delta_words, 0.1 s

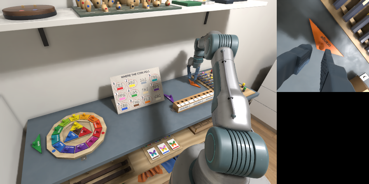R 410 586 964, 3 100 -4, 85 -4 -52, 22. Base. Camera 1467, 0 59 80, 100 -1 0

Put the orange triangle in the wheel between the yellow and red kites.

R right 6 down 5 away 6 tipaway 0 B500500500
